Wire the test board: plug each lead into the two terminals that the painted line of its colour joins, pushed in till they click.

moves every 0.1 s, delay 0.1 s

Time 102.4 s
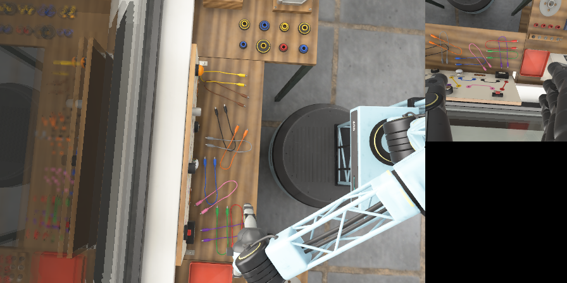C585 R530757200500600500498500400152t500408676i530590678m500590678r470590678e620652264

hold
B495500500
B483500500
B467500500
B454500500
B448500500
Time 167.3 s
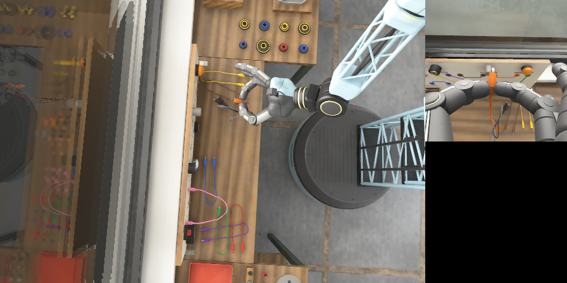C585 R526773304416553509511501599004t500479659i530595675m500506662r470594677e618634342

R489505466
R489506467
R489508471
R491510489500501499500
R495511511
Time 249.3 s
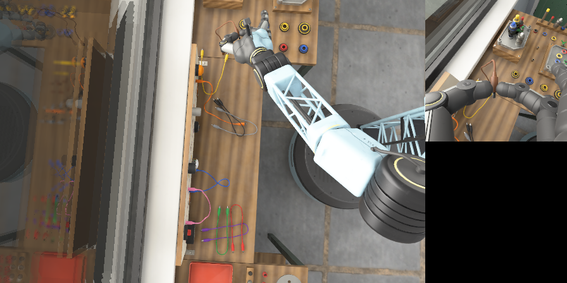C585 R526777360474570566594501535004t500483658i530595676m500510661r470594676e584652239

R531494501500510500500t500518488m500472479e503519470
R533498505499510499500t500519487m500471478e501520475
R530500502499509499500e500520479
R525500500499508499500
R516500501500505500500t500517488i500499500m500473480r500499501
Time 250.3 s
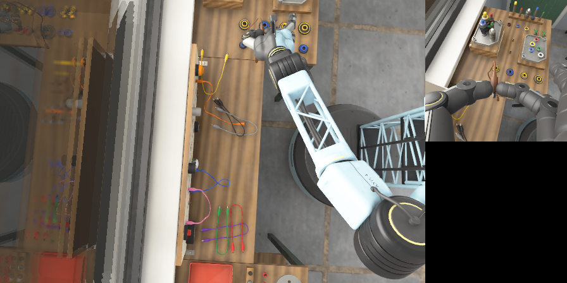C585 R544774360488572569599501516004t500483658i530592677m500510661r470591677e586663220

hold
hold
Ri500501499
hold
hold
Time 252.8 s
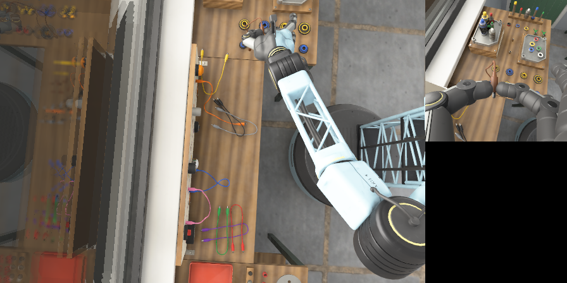C585 R544774360488572569599501516004t500483658i530594676m500510661r470593677e586663220

hold
hold
hold
hold
hold
hold
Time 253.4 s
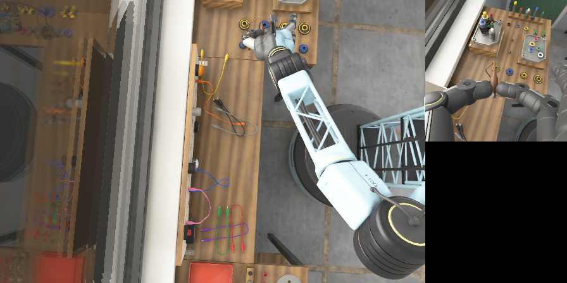C585 R544774360488572569599501516004t500483658i530594676m500510661r470593677e586663220

R497512494497502500500
R494524487494503499500
R493531479493503498500t500510494m500484490r500501500
R495531473494502498500t500512493i500501500m500482488
R497530469495501499500t500513491m500479485
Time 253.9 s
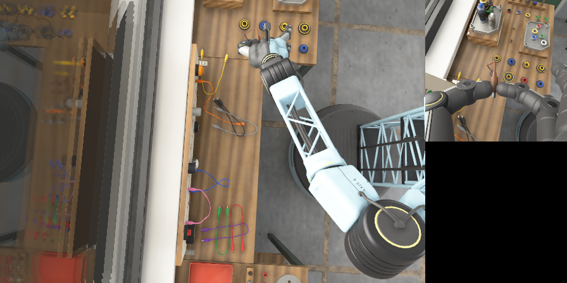C585 R542782355492576564599500512004t500483658i530594676m500510661r470594676e584670218

R497529466495500499500t500515490m500476483
R497529465495500498500i500499501r500499500
R498530466496500498500t500513491i500498501m500479486
R499533468497500498500t500510494i500497501m500484490r500497501
R500536471497500499500t500509494m500485491r500499501
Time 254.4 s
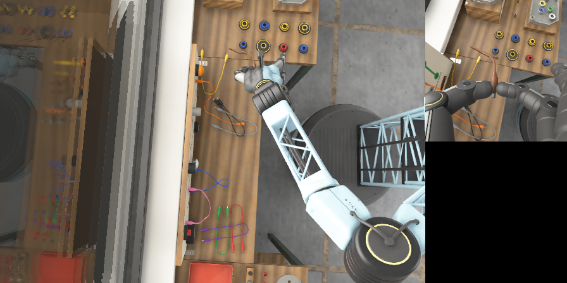C585 R541800335495582558599498511004t500483658i530594677m500510661r470593677e586679209

R501538476497500499500i500499500m500486491
R502540479498500499500t500511493i500502500m500483489r500501499
R503542483499501499500t500510494m500484490r500501499
R503544486500501499500t500509494m500486491
R503545488t500511493m500483489
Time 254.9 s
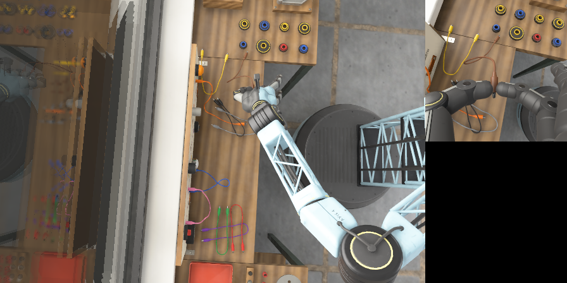C585 R542821324497583555599496510004t500483658i530594677m500510661r470593677e586693203

R504544490501500499500t500510494m500484490e502540491
R504544489t500512493i500500499m500482488r500501500
R504544489501501499500t500511493r500500501
R503544489t500510494i500499500m500484490
R504545490500500499500m500485491r500499500
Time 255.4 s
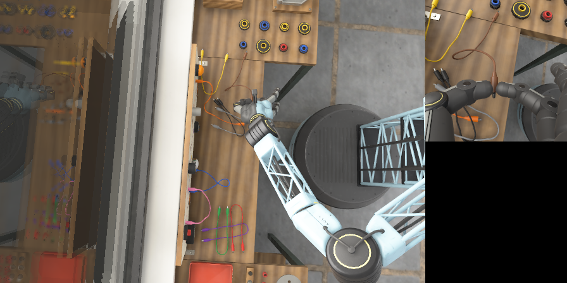C585 R544845318500582557599494509004t500483658i530594676m500510661r470594677e587715199

R503543490500500499500t500511493m500483489
R503540491t500513492i500501500m500480487r500501499
R502532494500500500500t500512492i500501500m500481487r500501500
R501521497t500509494i500499500m500486491
R500511499500500500500t500503498i500499500m500495497r500499500
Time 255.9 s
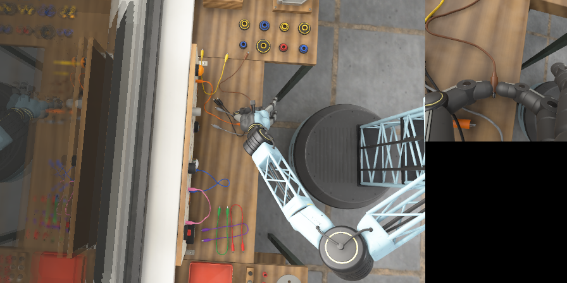C585 R545865314501582558599493508004t500483658i530594677m500510661r470594676e590734198

Rt500499500m500501500
Rr500499500
Rt500498500m500501500
Rm500501500
Rt500496500m500503500
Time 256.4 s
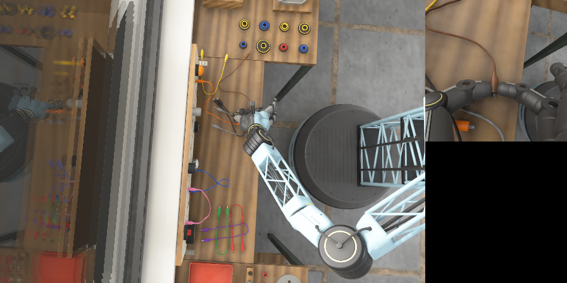C585 R545867314501582558599493508006t500482658i530593677m500511661r470593677e591737198

Rt500492501i500511495m500510500r500510495
Rt500489501i500520489m500512499r500520489
Rt500490501i500520489m500508499r500518490
Rt500492501i500518488r500516490
Rt500495500i500513490r500512491
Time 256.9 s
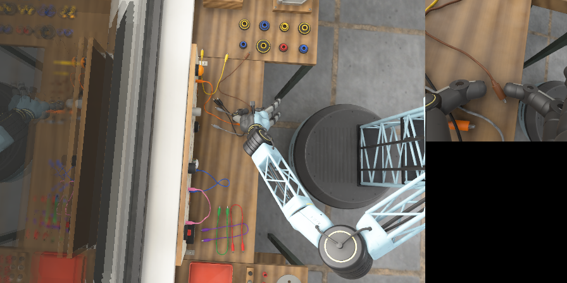C585 R545867313501582558599493508026t500473658i530612667m500522660r470610667e591736198

R500498501t500495500i500509492r500510492
R499487503t500497500i500506495r500508494
R497475506501500500500t500501500e500485497
R491467515502500501500t500505500r500503498e498486500
R485467524503500501500t500506500e495489504
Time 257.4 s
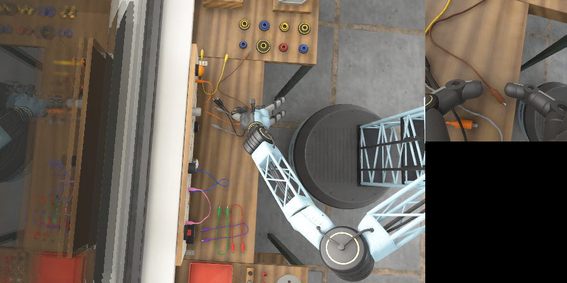C585 R544860315501581558599493508030t500469657i530625657m500522660r470624657e590733198

R482468531504500501500t500505500
R481470532505500501500
R481470533505500502500
R481472532505499502500
R484477527504499501500
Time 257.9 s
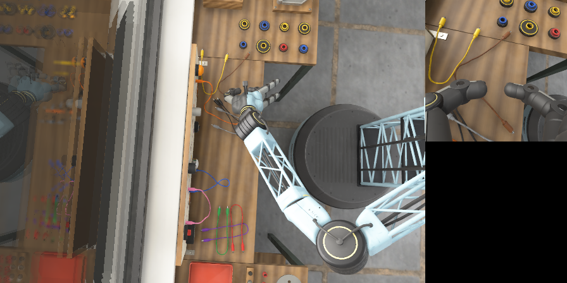C585 R534843331499577564600495508024t500475657i530624657m500522660r470625657e586729203

R489483519503500501500
R494490509
R498497503
R500500501501500500500
hold
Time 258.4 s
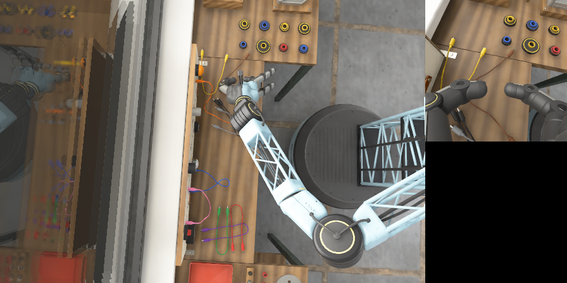C585 R530837338498575567600496508024t500475657i530624657m500522660r470625657e583728206

hold
hold
Re497492503
Re493484508
Re493481508
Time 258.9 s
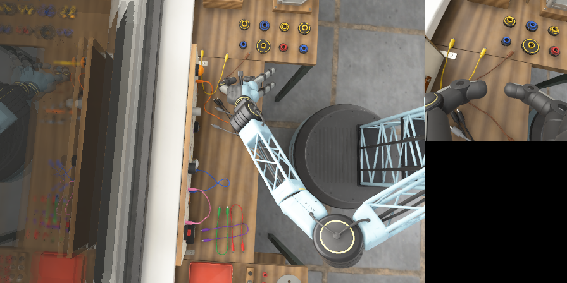C585 R530837338498574567600496508024t500475657i530624657m500522660r470625657e583728206

Re493483509
Re494483508
R500500503e494489509
R506505514503500499500e497507506
R508511525506501498500e499528506
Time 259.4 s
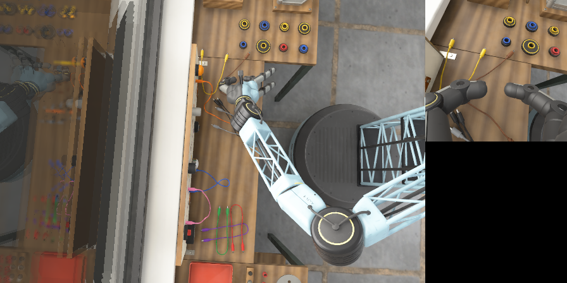C585 R530838340498574567600495508024t500475657i530624657m500522660r470625657e580719211

R501521531507501497500
R490528531507501498500e498552519
R481534529506500498500e498552525
R475536525505500498500e500552528
R476533519504500499500e502549527
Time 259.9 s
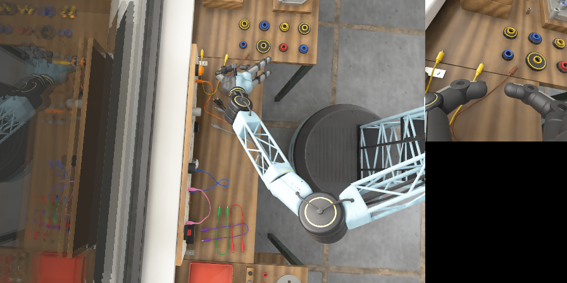C585 R526851355502566575599490506024t500475657i530624657m500522660r470625657e578741219

R480526513503499500500e501534523
R487514507502499500500e500515514
R495505503
hold
hold
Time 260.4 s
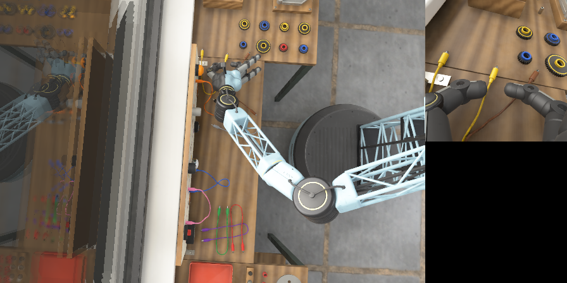C585 R519860360504562578599488505024t500475657i530624657m500522660r470625657e579756229

hold
hold
R500506507
R500512514e496505516
R500514517500499500500
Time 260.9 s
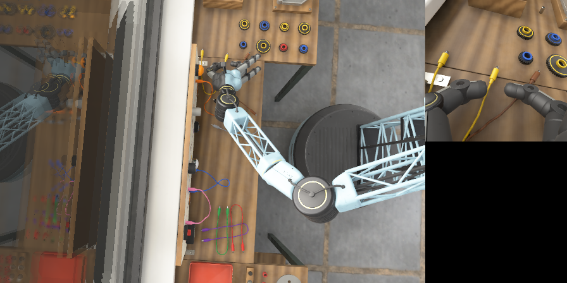C585 R519861362503562578599488505024t500475657i530624657m500522660r470625657e579757230

R500512515e495502516
R501507508e496500511
Re498499504
R499500500
hold
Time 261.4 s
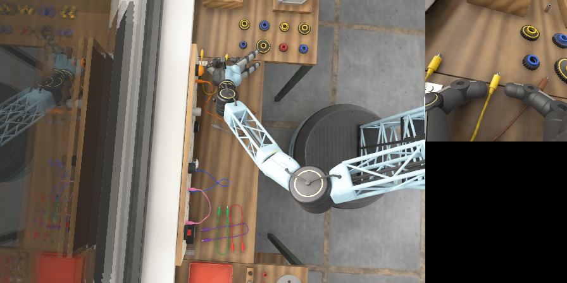C585 R519866367502562578599488506024t500475657i530624657m500522660r470625657e577758237

R500500501
R501503503
R501506505499500500500m500499500
R500505504t500503500m500495500
hold
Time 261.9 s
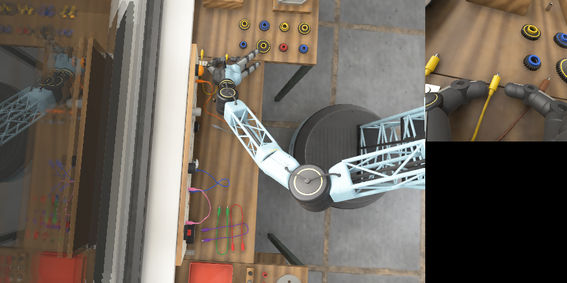C585 R519867368503563578599488506023t500475657i530624657m500522660r470626656e576759238

Rt500503501m500495500
Rt500503501m500495500
Rt500503501m500495500
Rt500504500m500495500
Rt500504500m500495500
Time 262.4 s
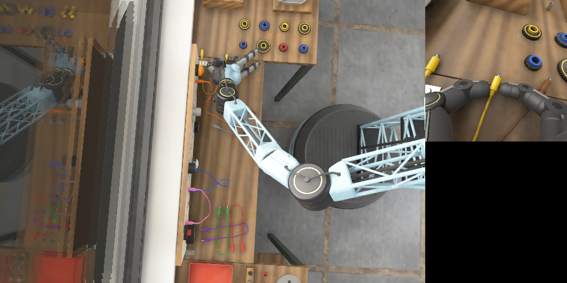C585 R519867368503563578599488506012t500479658i530624657m500514660r470626655e576758239

Rt500504500m500495500
Rt500504500m500495500
Rt500502499i500499501m500495497r500498502
Rt500509495i500495504m500484489r500495505
Rt500515490i500493506m500475480r500492507
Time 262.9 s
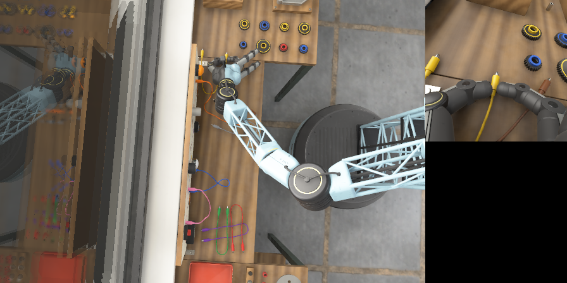C585 R519867368503563578599488506005t500482658i530624658m500511661r470626656e576758239

Rt500517489i500493506m500473479r500491508
R501501501t500519489i500492506m500471479
R500494501t500519488i500492506r500492507
R500486501i500492506r500490508e501495491
R500481500i500492505m500471478r500490508e503495487
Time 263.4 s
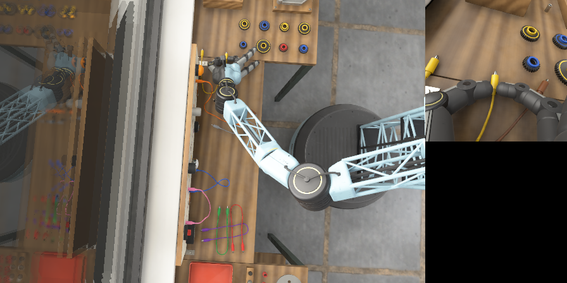C585 R519865368503563577599488506004t500483658i530613667m500510661r470619662e576757239

R500482499t500516490i500492505m500474482r500491506e503497489
R500489500t500512492i500492505m500479486r500492505
Rt500509495i500492505m500484490r500492505
R500500500i500494503m500485490r500492505
Ri500498501r500492504
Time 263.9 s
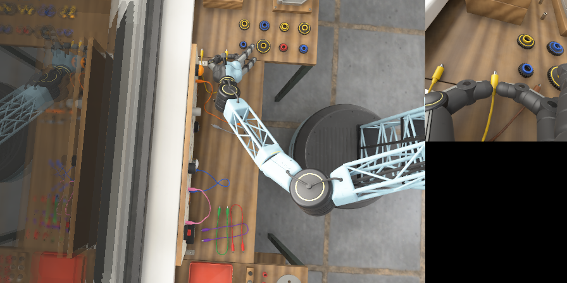C585 R519859368502563578599488506004t500483658i530601674m500510661r470606671e576755235

hold
Ri500499500
R500495500501497500500i500499500r500496501
R499485499503492501500e506500482
R498474498505488502500i500498501r500496502e508496474
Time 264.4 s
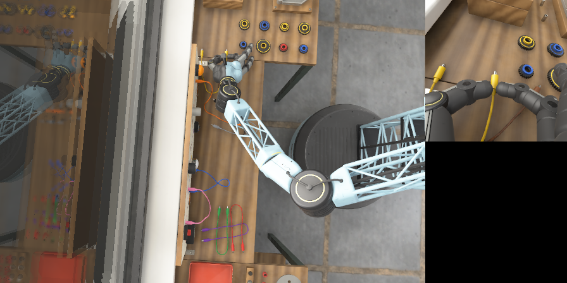C585 R519858368500562578599489509004t500483658i530598675m500510661r470597675e577755234

R498467498507485502500e505485474
R497465499507483503500e500473479
R497465499507483504500t500511493i500498500m500482488
R498464498507483504500t500513492m500479486
R498464498506483504500t500515491i500499500m500477483
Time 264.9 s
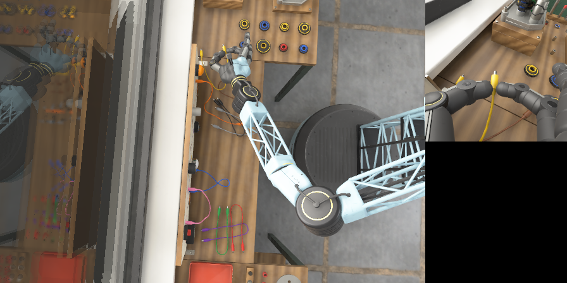C585 R517840367473552581593491536004t500483658i530595676m500510661r470594677e578745223

R498464499506483504500t500516490m500474481e490459504
R497465499506483505500t500518488m500472478e492466506
R497465498505482506500t500519487m500471477e494474506
R496464498505482506500e494478509
R496464499505483506500i500499500e495483508
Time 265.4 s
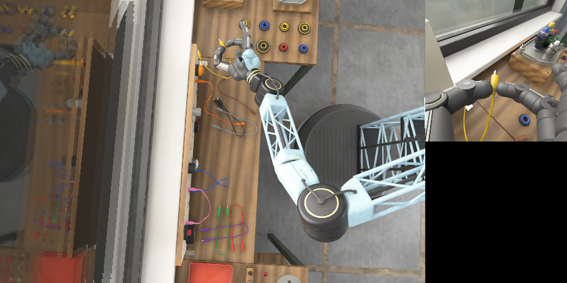C585 R515821366445540573578493563004t500483658i530595676m500510661r470594677e573725224

R496464499504483507500e495488510
R497464499503482507500e495495512
R497463499503482508500e495498512
R496464499503482508500e492492520
R496464499503482508500
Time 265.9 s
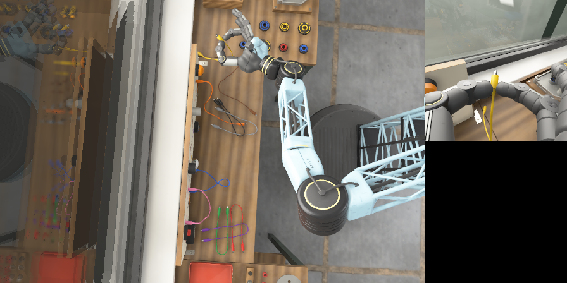C585 R513801364421528554555496583004t500483658i530594676m500510661r470594677e571719229

R496463501502482508500e489486533
R496463500502482508500e490491532
R496462499501482509500e492497529
R496463498501482508500
R496466500500483508500e492483541
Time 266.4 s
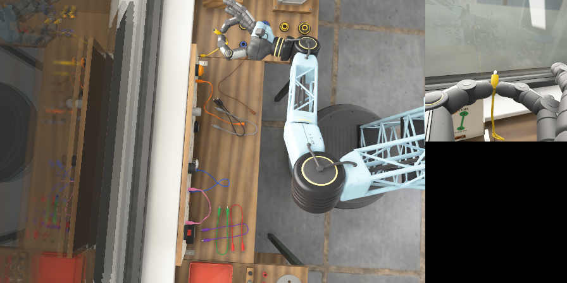C585 R510781362405514527527499596004t500483658i530594676m500510661r470594677e566713243

R497473501500486507500
R498481498500491505500
R499492488
R500498480t500516489i500499501m500475481r500499500
R502501476t500513492i500495503m500479486r500495502e504498480
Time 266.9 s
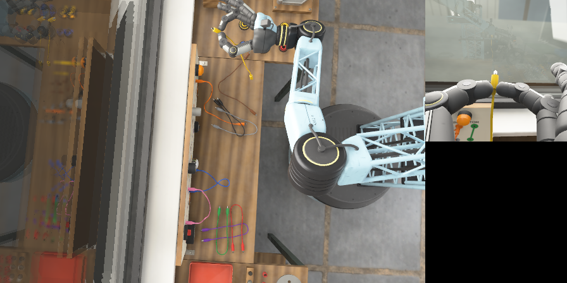C585 R509771358401507511511500599004t500483658i530594676m500510661r470594677e564707253

R502501474t500509494m500484490e505498476
R501501472i500498501m500485490r500498501e506497476
R501501467i500502499r500502499e507492473
R502502461e510492466
R502501453e513488461
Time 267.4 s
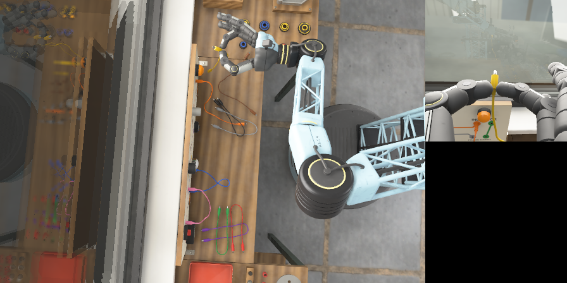C585 R510772343401506511511500599004t500483658i530592678m500510661r470591678e567705241

R503502447e517487456
R503500446t500510494i500502499m500483489r500502499e519486457
R503502449t500509495m500485490e520488459
R502501455500499500500e518487466
R502502463e516490472
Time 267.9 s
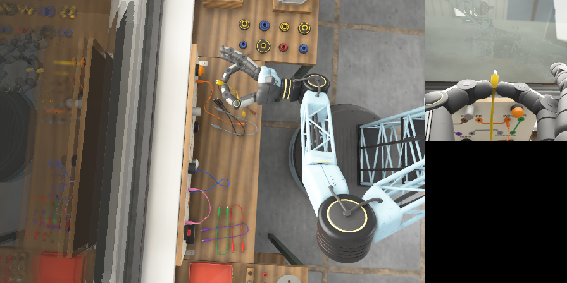C585 R512773316401506511511500599004t500483658i530594677m500510661r470594676e576698219

R502500470e514491477
R502501472e514493478
R502504469500500499500e516493477
R503509463499500497500e519490475
R505515457499500495500e522488473
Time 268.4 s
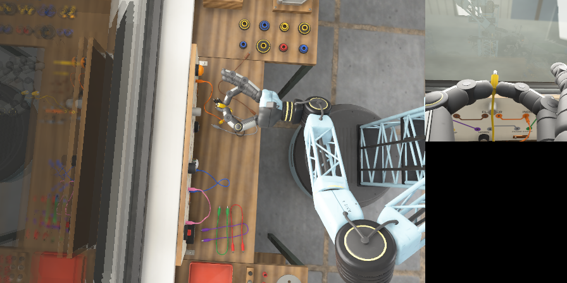C585 R514774299401508510511500599004t500483658i530594676m500510661r470594676e585693206

R506522453499501493500e526487469
R507526453499501492500e527489469
R507527453499501491500t500510494m500483489e527487472
R507527453499501490500m500484489e526485477
R507527453499502490500t500511493m500482488e527487478
